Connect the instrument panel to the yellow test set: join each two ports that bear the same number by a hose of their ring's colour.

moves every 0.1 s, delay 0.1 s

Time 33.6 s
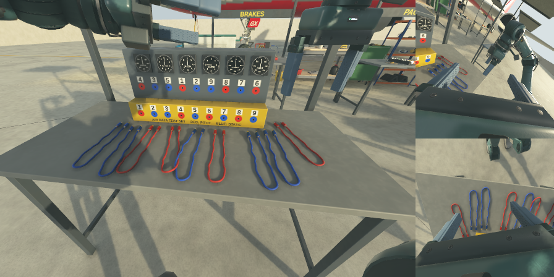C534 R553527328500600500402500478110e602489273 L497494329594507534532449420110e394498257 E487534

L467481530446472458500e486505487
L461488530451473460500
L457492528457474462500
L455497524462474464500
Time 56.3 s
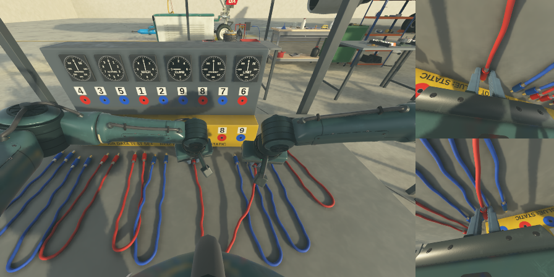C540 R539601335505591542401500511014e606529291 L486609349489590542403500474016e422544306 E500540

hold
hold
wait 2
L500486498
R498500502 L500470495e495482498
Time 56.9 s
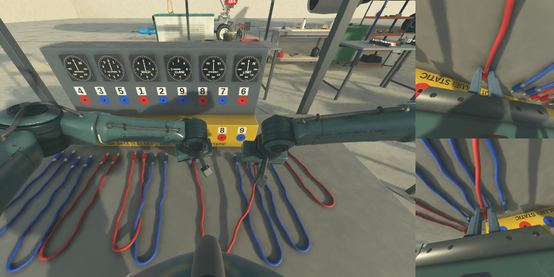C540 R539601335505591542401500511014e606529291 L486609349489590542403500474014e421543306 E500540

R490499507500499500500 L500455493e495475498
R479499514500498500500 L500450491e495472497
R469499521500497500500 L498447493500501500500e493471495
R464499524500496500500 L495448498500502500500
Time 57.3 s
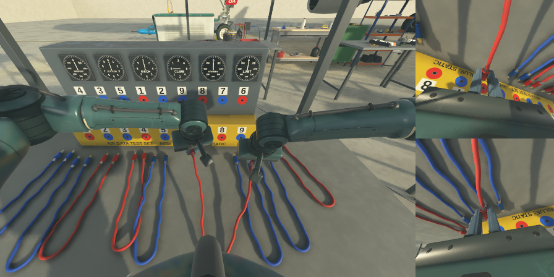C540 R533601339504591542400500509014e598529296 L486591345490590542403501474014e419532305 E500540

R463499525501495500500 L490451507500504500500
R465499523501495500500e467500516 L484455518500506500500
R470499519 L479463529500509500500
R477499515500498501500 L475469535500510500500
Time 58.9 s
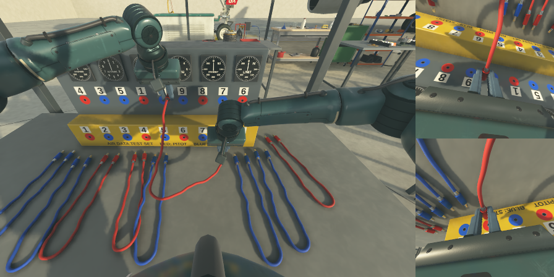C540 R514600352500590543400500501014e582531304 L467556369501590544400501500014e410523299 E500540

R500500511
R500500513
R500500511501500500500
R500499509
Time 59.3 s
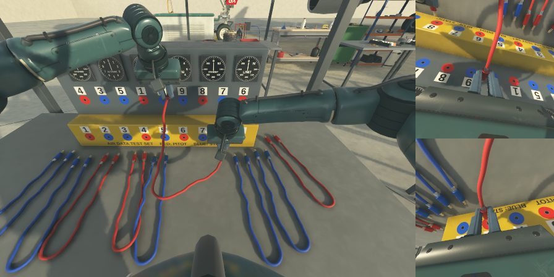C540 R514600356501591542400501501014e581531305 L467556369501590544400501500014e410523299 E500540

R500499508
R500499506
R500500505
R500500505
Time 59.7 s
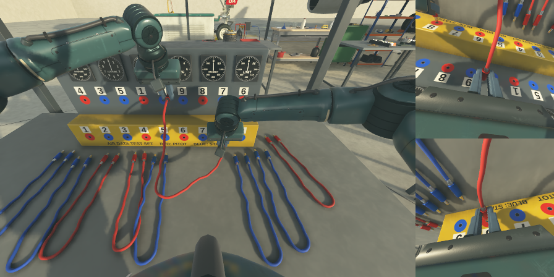C540 R514600359501590543400501501014e580532305 L467556369501590544400501500014e410523299 E500540

R500500505
R500500505
R499500505
R499500505
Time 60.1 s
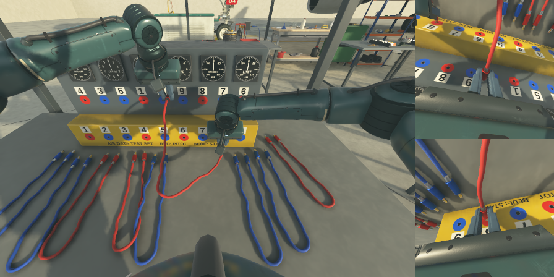C540 R514600361501590543400501501014e579532305 L467556369501590544400501500014e410523299 E500540

hold
hold
R500500507
R500500511
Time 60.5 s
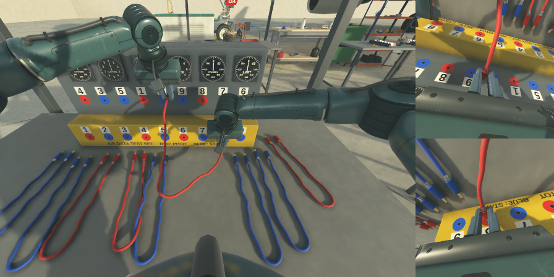C539 R514600361501591542400501502014e579532306 L467556369501590544400501500014e410523299 E500540

R500500513
R499500513
R499500514
R499500516e495497501
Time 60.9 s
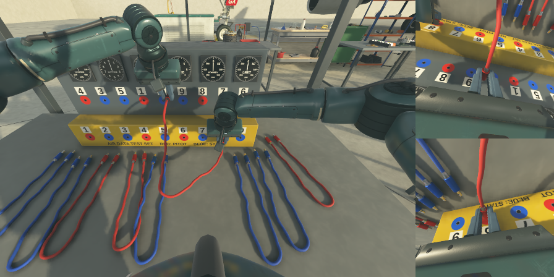C539 R514600363502591541400501502014e577533307 L467556369501590544400501500014e409523300 E500540

R499500518e495497501
R499499519e497501501
R499499520
R499499521
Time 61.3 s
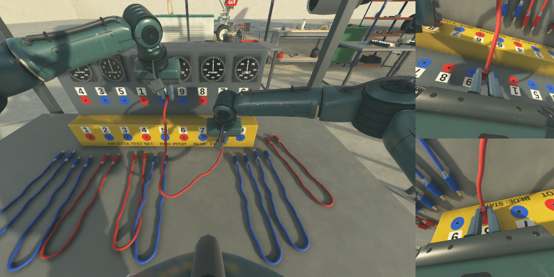C539 R514601364502592539400502502014e576533307 L467556369501590544400501500014e409523300 E500540

R499499519
R499499518
hold
R499499518
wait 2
R499499513
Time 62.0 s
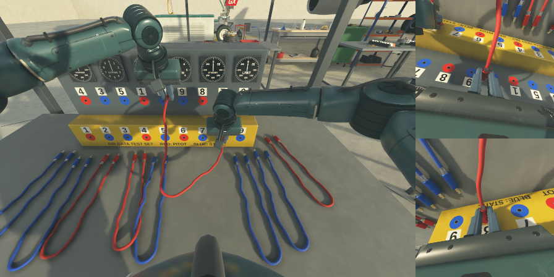C539 R514601365502592539400502502014e576533307 L467556369501590544400501500014e409523300 E500540

R499499508
R499499503
R499499500503499501514
R499499499
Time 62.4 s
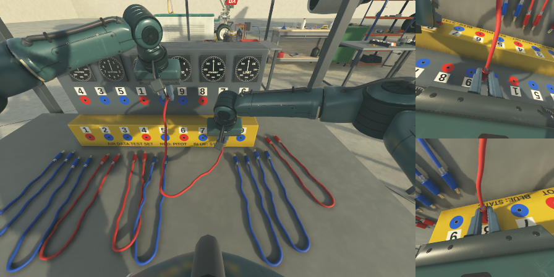C540 R514600364502591542400501502014e577532306 L467557369501590544400501500014e410523299 E500540

hold
hold
hold
hold
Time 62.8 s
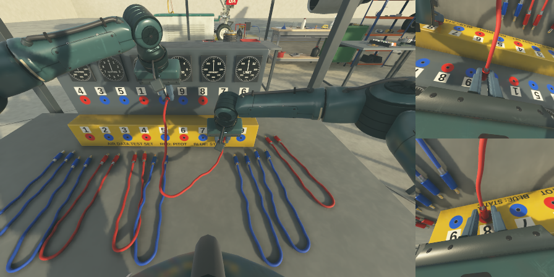C540 R514600364501590543400501501028e578532306 L467557369501590544400501500014e410523299 E500540

hold
hold
R502487493 L512505501
R506473486 L525510502e519498508
R516464483e521477489 L536514502
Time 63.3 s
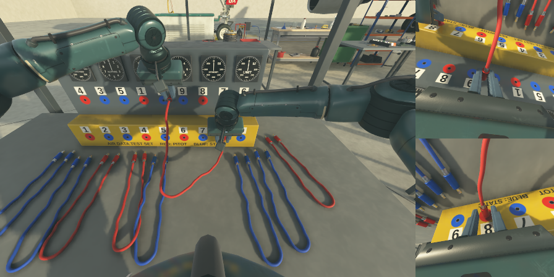C540 R515595361501590543400501501028e581529304 L472559369501590543400501500014e413523301 E500540

R527464483 L539515502
R537467486 L541518502
R544472488 L539517502
R547475490 L533513502
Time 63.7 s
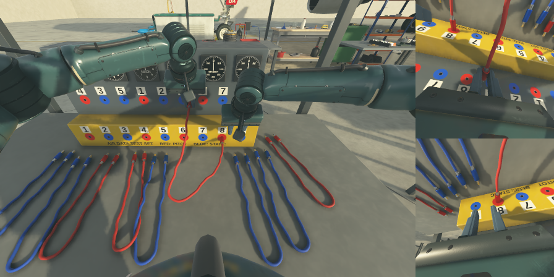C540 R529581355501590543400500501028e595522297 L488565370501590543400501500014e426525305 E500540

R546476490e538493472 L524509501
R546476490e536494470 L513505501
R547476490e533496469
R546476491e530499469 L500500500
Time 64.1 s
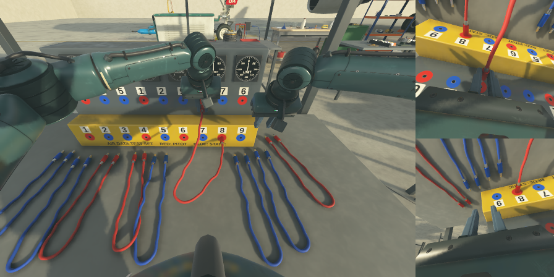C540 R549571351501590543400500501028e610520284 L495568371501590544400501500014e432526307 E500540

R546476491e529502468
R545477491e525502469
R544477491e522503470
R537481493e516502476
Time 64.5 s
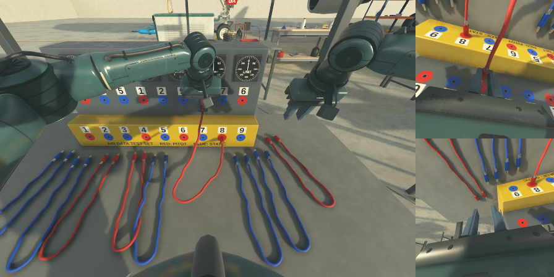C540 R568561347501590543400500501028e621521271 L495568371501590544400501500014e432526307 E500540

R528485495
R515492497500500500500
hold
R501500500
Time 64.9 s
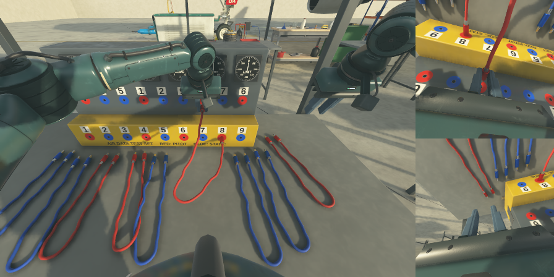C540 R576557345501590543400500501028e624522266 L495568371501590544400501500014e432526307 E500540

hold
hold
L500498505
L499498510500500501500
L499498512
